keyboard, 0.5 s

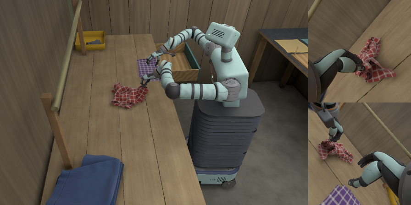R 19 934 1498, -31 94 -14, -87 -34 -37, 50, tips 13 8 105, 17 71 105, 3 71 105. L -27 992 1312, -19 98 -3, 97 19 11, 0, tips 14 -43 103, 19 -51 105, 6 -44 104. Base. Camera 1893, 2 66 75, 100 -4 0

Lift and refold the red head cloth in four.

L> d2 r8 s3 e1 j1
